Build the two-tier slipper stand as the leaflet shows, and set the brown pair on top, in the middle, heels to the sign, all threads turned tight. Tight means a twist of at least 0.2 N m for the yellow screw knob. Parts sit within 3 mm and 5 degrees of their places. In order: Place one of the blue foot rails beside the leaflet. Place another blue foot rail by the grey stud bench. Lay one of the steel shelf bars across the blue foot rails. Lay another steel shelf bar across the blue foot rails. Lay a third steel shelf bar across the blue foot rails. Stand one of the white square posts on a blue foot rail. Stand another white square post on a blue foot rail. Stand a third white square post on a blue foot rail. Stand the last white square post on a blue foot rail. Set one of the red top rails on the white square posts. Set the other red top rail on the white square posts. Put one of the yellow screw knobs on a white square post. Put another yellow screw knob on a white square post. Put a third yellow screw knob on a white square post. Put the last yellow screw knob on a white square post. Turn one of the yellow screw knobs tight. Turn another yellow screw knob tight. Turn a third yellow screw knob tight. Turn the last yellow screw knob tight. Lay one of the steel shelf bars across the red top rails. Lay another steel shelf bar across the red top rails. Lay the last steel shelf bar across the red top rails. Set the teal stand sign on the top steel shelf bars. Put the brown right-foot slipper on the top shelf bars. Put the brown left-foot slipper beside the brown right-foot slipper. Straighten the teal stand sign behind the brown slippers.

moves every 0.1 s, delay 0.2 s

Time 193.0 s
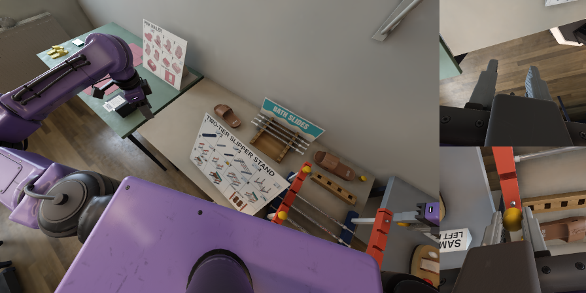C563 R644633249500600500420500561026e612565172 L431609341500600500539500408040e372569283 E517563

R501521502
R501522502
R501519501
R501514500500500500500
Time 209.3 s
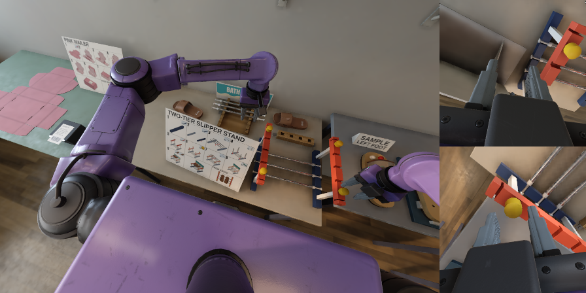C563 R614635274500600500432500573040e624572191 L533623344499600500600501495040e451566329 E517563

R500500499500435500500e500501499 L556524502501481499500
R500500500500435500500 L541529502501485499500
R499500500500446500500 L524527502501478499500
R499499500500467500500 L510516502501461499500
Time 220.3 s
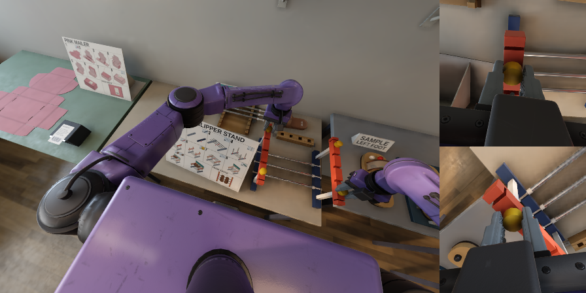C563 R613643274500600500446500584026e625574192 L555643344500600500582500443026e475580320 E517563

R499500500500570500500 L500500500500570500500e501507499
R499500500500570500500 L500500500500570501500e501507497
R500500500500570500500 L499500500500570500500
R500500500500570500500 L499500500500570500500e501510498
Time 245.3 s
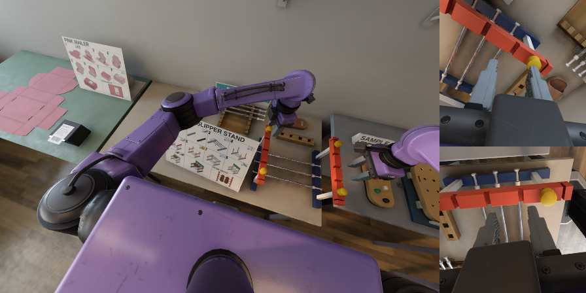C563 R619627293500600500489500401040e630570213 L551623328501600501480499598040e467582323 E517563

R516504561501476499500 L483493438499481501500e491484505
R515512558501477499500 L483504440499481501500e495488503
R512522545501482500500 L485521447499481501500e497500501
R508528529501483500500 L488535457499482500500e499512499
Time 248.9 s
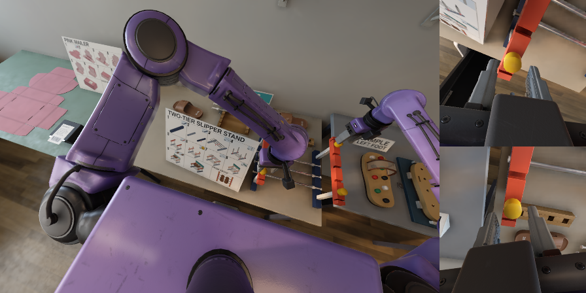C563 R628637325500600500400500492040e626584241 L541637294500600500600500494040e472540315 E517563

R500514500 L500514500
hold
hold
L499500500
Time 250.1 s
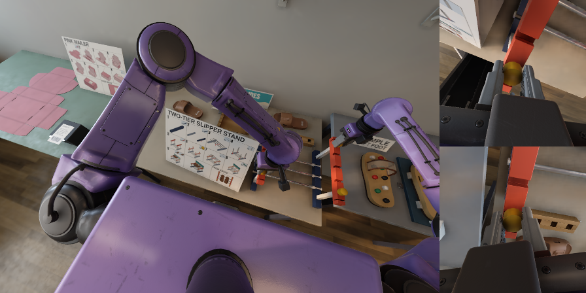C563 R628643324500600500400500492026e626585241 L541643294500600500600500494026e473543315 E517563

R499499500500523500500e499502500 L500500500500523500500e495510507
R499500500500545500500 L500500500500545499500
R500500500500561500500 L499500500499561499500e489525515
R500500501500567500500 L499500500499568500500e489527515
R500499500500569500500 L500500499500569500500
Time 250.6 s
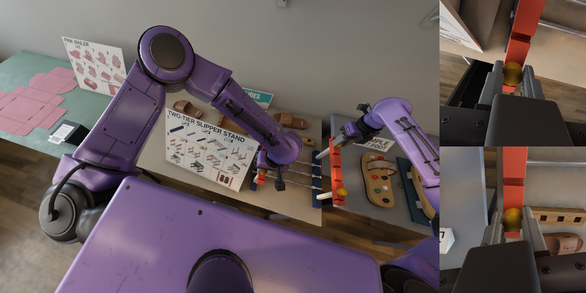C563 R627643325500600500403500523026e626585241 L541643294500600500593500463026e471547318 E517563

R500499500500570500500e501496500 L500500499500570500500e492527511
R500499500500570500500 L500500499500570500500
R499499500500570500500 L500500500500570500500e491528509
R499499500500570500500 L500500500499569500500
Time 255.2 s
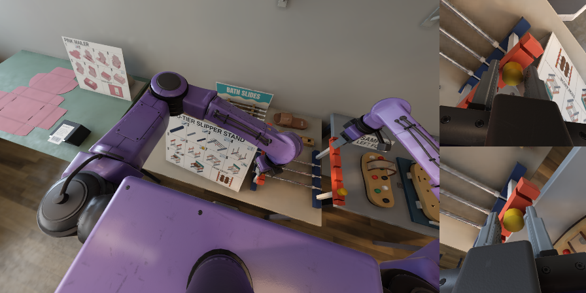C563 R627643325500600500581500559036e627581241 L541643294500600500412500453036e465569325 E517563

R500500500500430500500e499506499 L500499500500430501500e506477496
R500500500500430500500 L500500500500431500500
R500500499500430500500 L500500500500431500500e504477495
R500499500501431500500 L499500500500430500500
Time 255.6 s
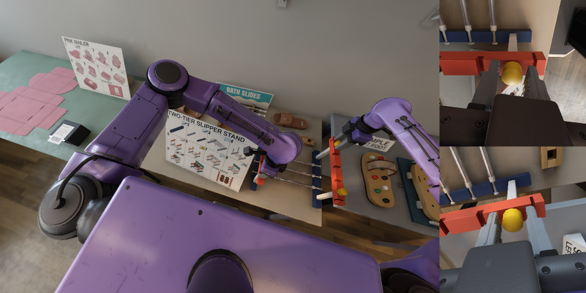C563 R627643325500600500510500599036e626583241 L541643294500600500475500403036e467561324 E517563

R500500500501431500500e499506499 L499500500500430500500e506476492
R500500500501430500500 L499500500500430500500
R500500500500430499500e499507500 L500500499500430500500e508476489
R500500500500430499500 L500499500500430500500
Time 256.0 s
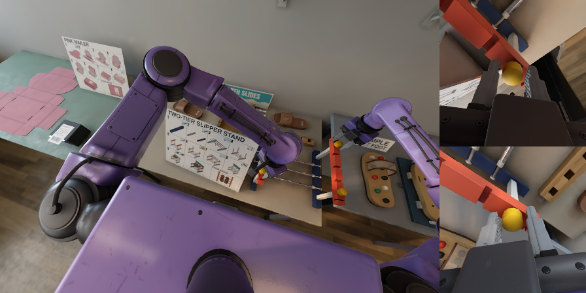C563 R628643325500600500434500575036e626584241 L541643294500600500555500416036e470552321 E517563

R499500500500434500500e499507500 L500499500499434500500e509477487
R499499500500453500500 L500499500500454500500
R500500499500475500500 L500500500500476500500
hold
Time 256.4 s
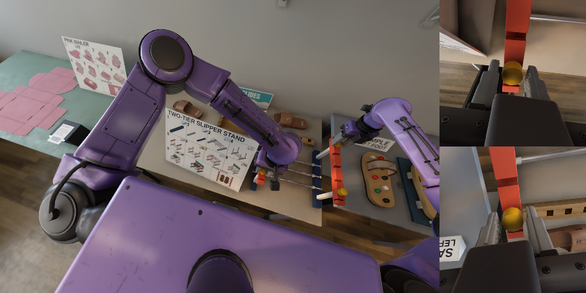C563 R627643325500600500400500499036e626586241 L541643294500600500599500487036e473544316 E517563

R500500500
hold
hold
R499500500500500500481 L500500500500500500481
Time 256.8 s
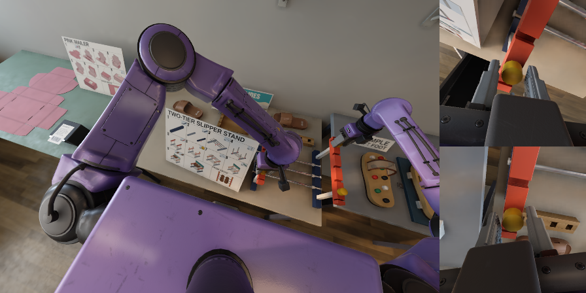C563 R628643325500600500400500491036e626586241 L541643294500600500600500494036e473543316 E517563

hold
hold
R500500500
R500500500500513500500 L499500500500512500500
R500500500500535500500 L499500500500534500500e493515510
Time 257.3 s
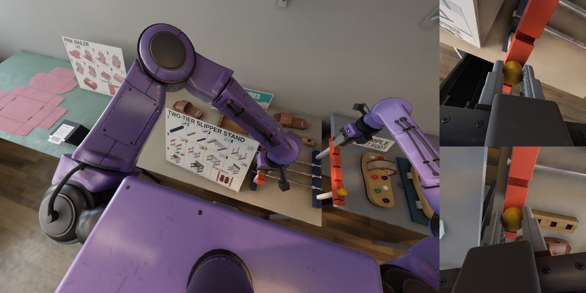C563 R627643325500600500400500491026e626586241 L541643294500600500600500494026e473543316 E517563

R500500500500555500500 L500500500500555500500
R500500500500565500500e501496500 L500500500500566500500e490527515
R500500500500569500500 L500500500500569500500
R500500500500570500500e501497500 L500500500500569500500e490528513
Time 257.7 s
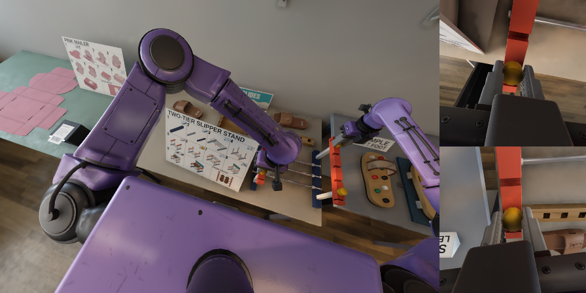C563 R627643325500600500405500533026e626585241 L541643294500600500589500454026e471549319 E517563

R500500500500570501500 L500500500500569500500
R500500500500570501500 L500500500500570500500e491526509
R499500500500570501500 L500500500500570500500e493525507
R499500500500570500500 L500500500500570500500
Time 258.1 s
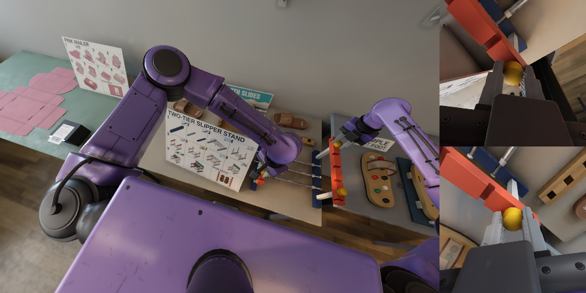C563 R628643325500600500470500595026e626583241 L541643294500600500516500401026e468558323 E517563

R499500500500570500500e501496499 L500500500500570500500e494525506
R499500500500570500500 L500500500500570500500
R500500500500570501500e500498500 L500500500500570499500e493525505
R500500500500570501500 L500500500500570499500e495525502
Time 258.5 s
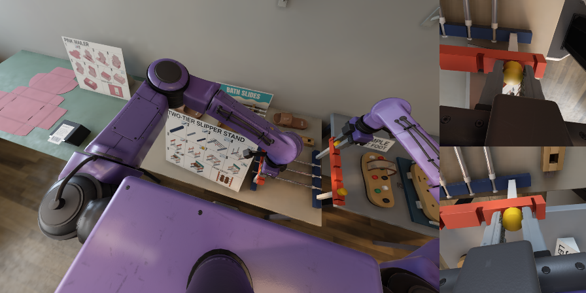C563 R628643325501600500541500591026e627581241 L541643294500600500447500415026e466566325 E517563

R500500500500570501500 L500500500500570500500
R499500500500570500500 L499500500500570500500e494523501
R499500500500570500500 L499500500500569500500
R499500500501570500500e501496500 L500500500500569500500e496523499
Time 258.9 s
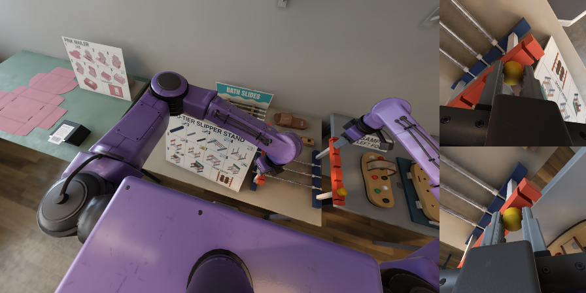C563 R628643325500600500598500522026e627580241 L541643294500600500400500493026e464574325 E517563

R499500500501570500500 L500500500500570500500
R500500500501570500500 L500500500500570500500e496522498
R500500500501570501500 L500500500500570500500e497522497
R500500501500570501500 L499500500500570500500
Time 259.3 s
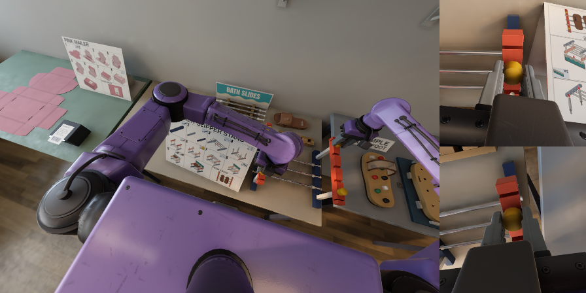C563 R627643324501600500587499451026e627578241 L541643294500600500420500560026e463581325 E517563

R500500501500570500500e500497500 L500500500500570500500e497521496
R500500501500570500500 L500500500500570500500
R499500500501557500500 L500500500500557500500e497518496
R500500500501535500500 L500500500500535500500
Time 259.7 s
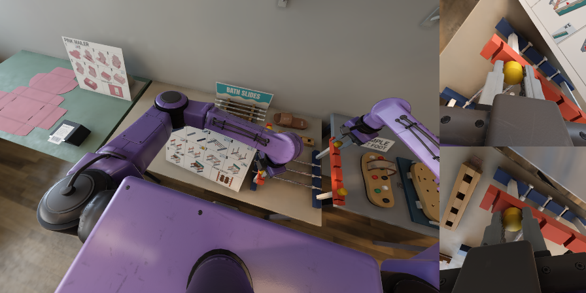C563 R628643325500600499523499403026e627577242 L541643294500600500491500600026e462588324 E517563

hold
L500500500500505500500
hold
hold
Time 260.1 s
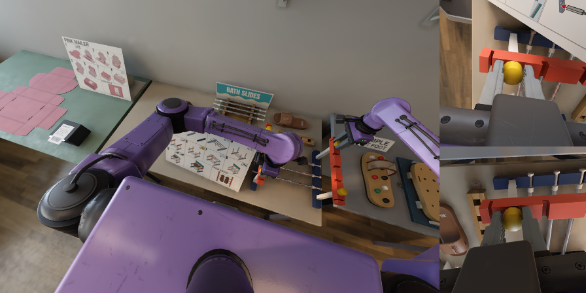C563 R628643325500600500482500402026e627576242 L541643294500600500531500595026e462591323 E517563

hold
R500500500500500500510 L499500500500500500510
hold
hold
L500500500
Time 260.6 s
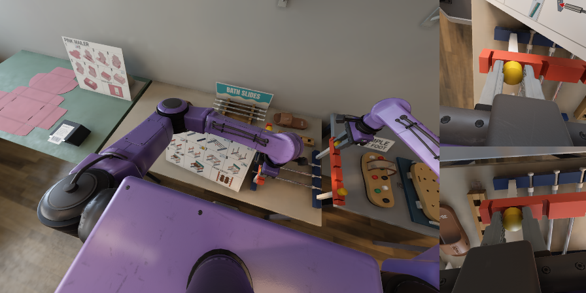C563 R628643325500600500482500402036e627576242 L541643294500600500532500595036e462591323 E517563

R499499500500497500500 L500500500500496500500
R499500500500477500500 L500500500500477500500e500494502
R500500500500455500500 L500500500500455500500
R500500500500439500500e500506499 L500499500500438500500e502483504
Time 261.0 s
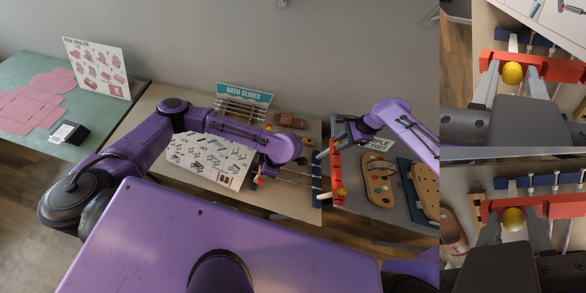C563 R627643325500600500489500401036e627576242 L541643294500600500525500597036e462590323 E517563

R500500500500433500500 L500500500500432500500
R500500500500431500500 L500500499500430500500e502483503
R500500500500430500500e499507499 L500500500500430500500
R500500500500430500500 L500499500500430500500
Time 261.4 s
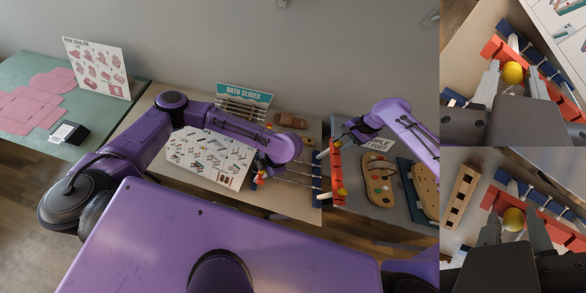C563 R627643325500600500560500420036e627577241 L541643294500600500452500587036e463584325 E517563

R500500500500430500500 L500499500500431500500e503480502
R500500500500430500500 L500500500500431500500
R499500500500430500500 L500500499499430500500e503481501
R499499500500430500500 L500500500500430500500
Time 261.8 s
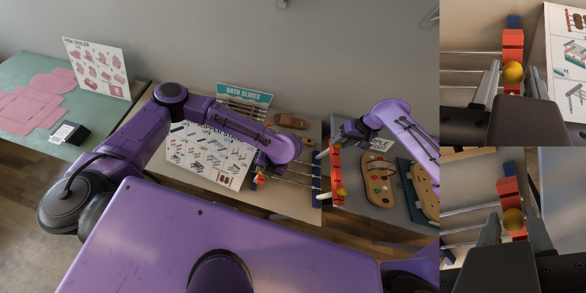C563 R628643325500600500600500490036e627580241 L541643294500600500403500524036e464577325 E517563

R499499500500430500500e499507500 L499500500500430500500e503479500
R500499500500430500500 L499499500500430500500
R500500500500430500500 L499499500500430500500e504479498
R500500500501430500500 L500499500500430500500
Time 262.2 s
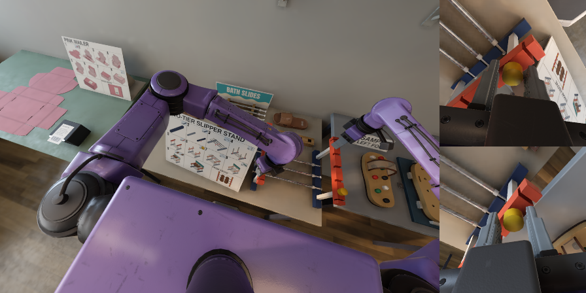C563 R627643325500600500574500567036e627581241 L541643294500600500417500444036e465569325 E517563

R500500500501430500500 L500500500500430500500e506479496
R500500500501430500500e499506500 L500500500500431500500
R500500500500430499500 L500500500499431500500
R500500500500430499500 L500499500499430500500e507477493
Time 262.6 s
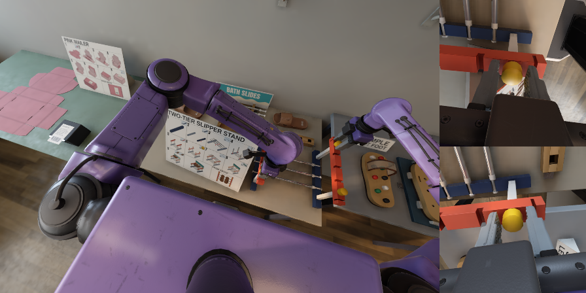C563 R627643325500600500490500599036e626583241 L541643294500600501496501400036e467562324 E517563

R500500500500430499500 L500500500500430500500
R500500500500430500500e499506499 L500500500500430500500e507476491
R500500499500430500500 L500499500500430500500
R500500499500431500500 L500499499500430500500e508476488
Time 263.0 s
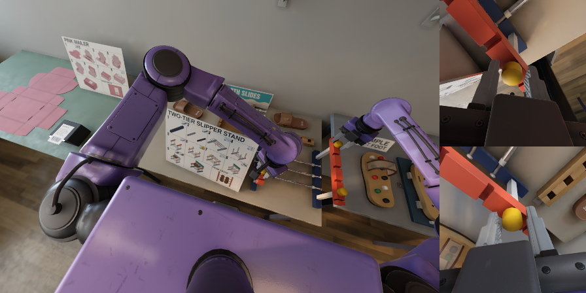C563 R627643325500600500426500568036e626584241 L541643294500600500563500422036e470553321 E517563

R500500500500434500500 L500499500500434500500
R499500500500453500500 L499500500500454500500
L499500500500476500500
hold
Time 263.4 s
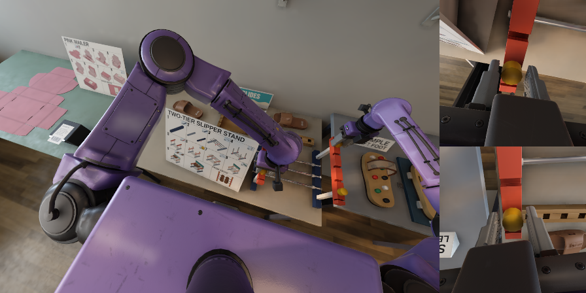C563 R627643325500600500400500495036e626586241 L541643294500600500600500491036e473544317 E517563

L500500500500498500500
hold
R500500500500500500500
hold
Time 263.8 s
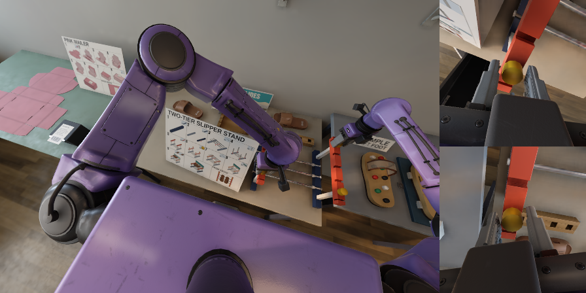C563 R627643325500600500400500491036e626586241 L541643294500600500600500494036e473543316 E517563

hold
R500499500500500500481 L500500500500500500481
hold
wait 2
R500500500500512500500e499502500 L499500500500513500500e495507506
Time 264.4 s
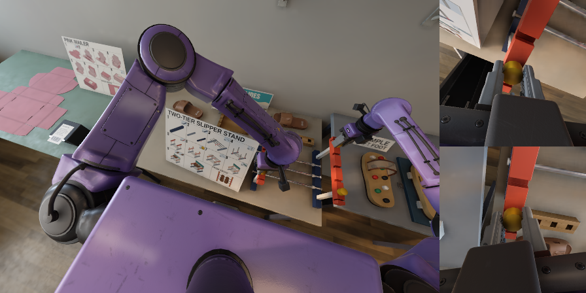C563 R627643325500600500400500491026e626586241 L541643294500600500600500494026e473544316 E517563

R500500500500534500500 L499500500500535500500
R500500500500555500500e500498500 L499500500500554500500e490523514
R499500500500566500500 L500500500500565500500
R499500500500569500500e501496500 L500500500500568500500e490527513
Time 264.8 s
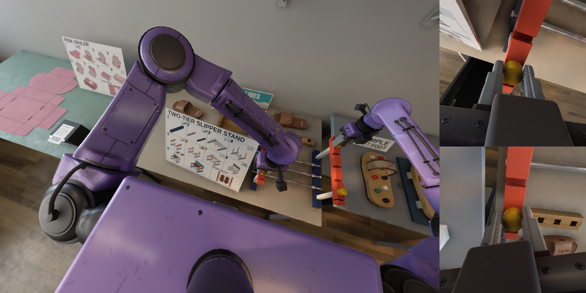C563 R627643325500600500401500514026e626586241 L541643294500600500596500472026e472548319 E517563

R500500500500569500500 L500500500500570500500
R500500500500570500500e501496500 L500500500500570500500e491527510
R500500500500570500500 L500500500500570500500
R499500500500570500500e501496500 L500500500500570500500e492526508
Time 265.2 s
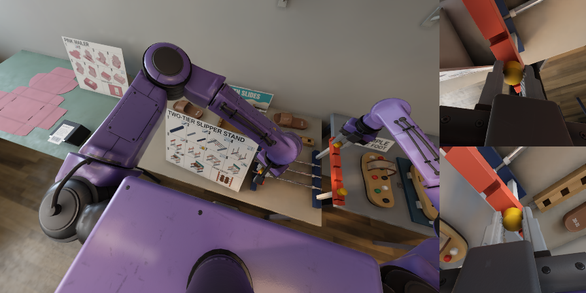C563 R627643325500600500442500581026e626584241 L541643294500600500546500411026e469556322 E517563

R500500500500570500500 L500500500500570500500
R500500500500570501500e500497500 L500500500500570500500e492526504
R500500500500570501500 L500500500500570499500
R499500500500570501500 L500500500500570499500e494526503
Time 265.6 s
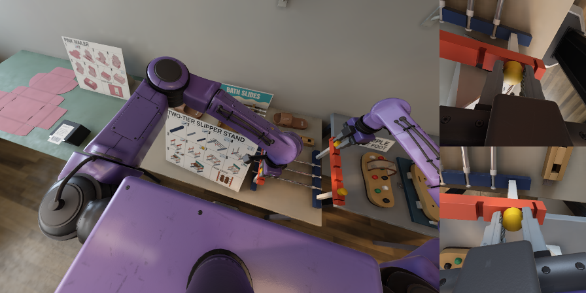C563 R628643325500600500531500595026e627582241 L541643294500600500456500410026e467565324 E517563

R499500500500570500500e501495499 L500500500500570500500
R499500500500570500500 L500500500500569500500
R499500500500570501500e501497500 L500500500500569500500e494522500
R500500500500570501500 L500500500500570500500
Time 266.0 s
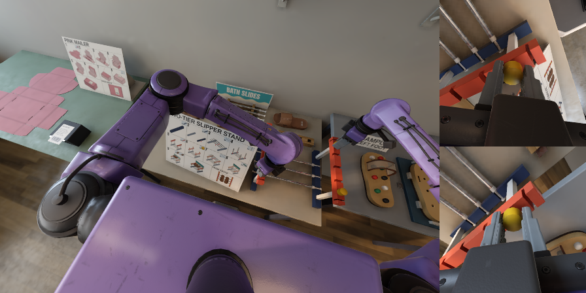C563 R628643325501600500586500551026e627580241 L541643294500600500407500463026e465573325 E517563

R500500500500570501500 L500500500500570500500e496522499
R499500500500570500500 L500500500500570500500
R499500500501570500500e501497500 L499500500500570500500e495522498
R499500500501570500500 L499500500500570500500
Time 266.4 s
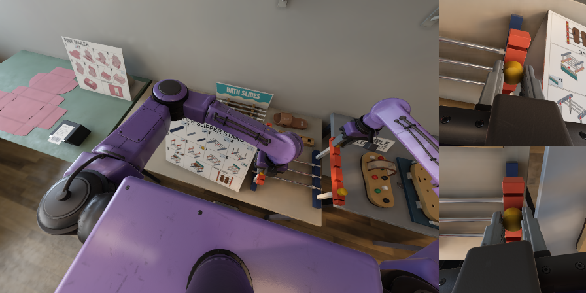C563 R628643325500600500596500471026e627579241 L541643294500600500410500543026e464580325 E517563

R500500500501570501500 L499500500500570500500e497522496
R500500500501570501500 L500500500499570500500
R500500501501570500500e500497500 L500500500499570500500e498522495
R499500501500558500500 L500500500500557500500
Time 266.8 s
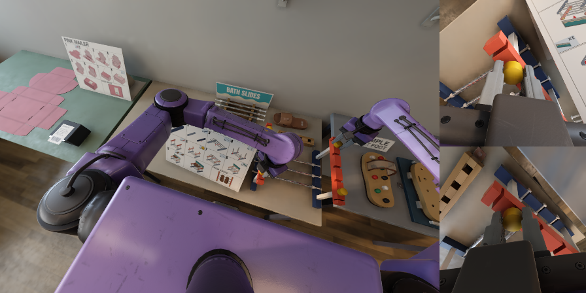C563 R628643324500600500543500410026e627577242 L541643294500600501471499596026e463587324 E517563

R499500501500535500500 L500500499500535500500
R500500500501515500500
L500500500
hold
